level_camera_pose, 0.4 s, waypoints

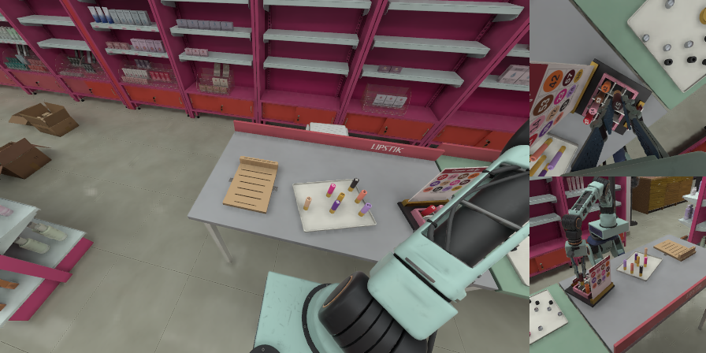R 722 520 299, 1 100 0, 75 -1 -66, 19. Base. Camera 672, 0 77 64, 100 0 0
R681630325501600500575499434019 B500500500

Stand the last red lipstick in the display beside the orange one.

R681636325501600500575499434000
